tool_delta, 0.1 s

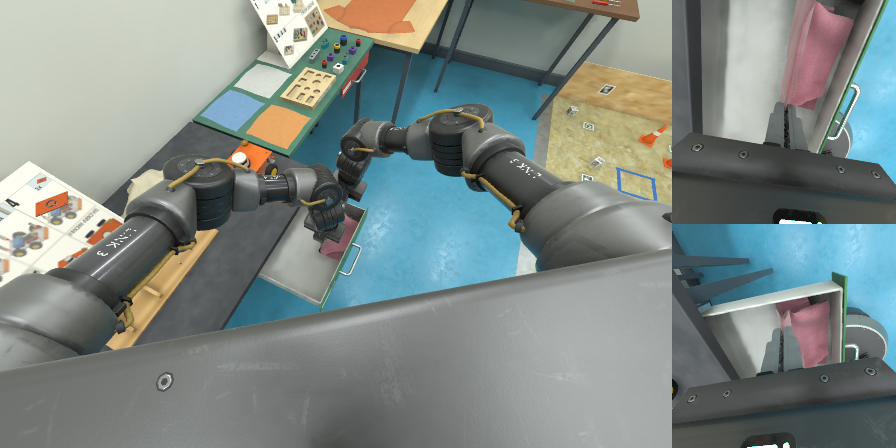R 22 738 480, -12 99 5, 90 13 -42, 2. L -37 738 353, -6 98 18, 90 13 -41, 3. Base. Head -10 62. Camera 1538, 0 88 47, 100 0 0

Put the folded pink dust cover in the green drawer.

R500490513504501500498 L498490512504500501497 B500500500 E500500
